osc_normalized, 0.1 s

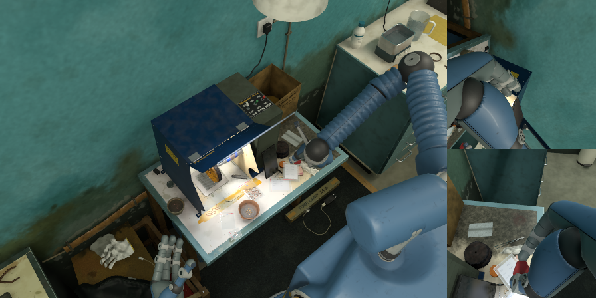R 533 -316 171, 45 21 -87, -18 -93 -32, 15, tips 26 48 198, 29 105 199, 11 72 101, -19 69 90. L 416 359 420, 41 -71 57, -80 1 60, 154, tips 27 18 196, 37 -165 199, 7 -167 200, -22 -169 194. Camera -36 523 1638, 45 -35 -82, -62 -79 -1

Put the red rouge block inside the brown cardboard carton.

[0.084, -0.098, 0.066, 0.018, 0.026, 0.000, 0.99, 0.000, 0.000, 0.000, 0.000, 0.000, 0.000, 0.000, 0.000, 0.000, 0.000, 0.000, 0.000, 0.000, 0.000, 0.000, 0.000, 0.000, 0.000, -1.00, 0.000, 0.000, 0.000, 0.000, 0.000, 0.000, 0.000, 0.000, 0.000, 0.000, 0.000, 0.000]
